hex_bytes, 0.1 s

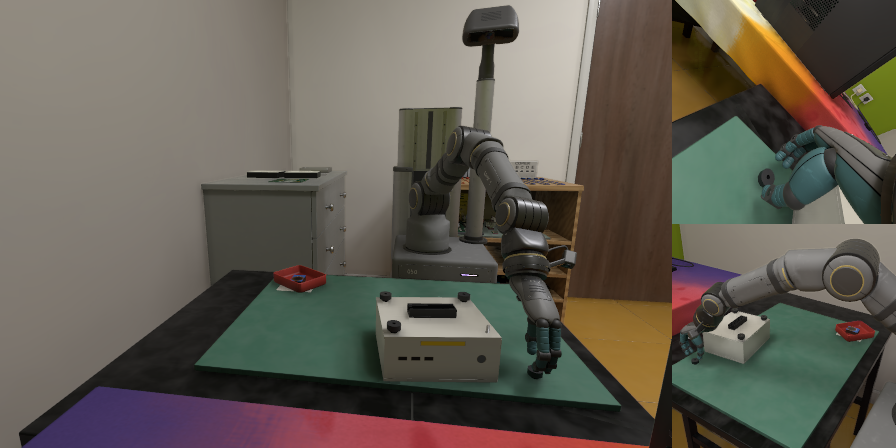R 297 304 480, 0 100 0, -21 0 -98, 32, tips 13 17 105, 20 62 106, 5 61 105. Base. Camera 1010, 0 21 98, 100 0 0

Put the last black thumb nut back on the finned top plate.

7FE8018238007FF7F2991800800800800800800800800800800800800
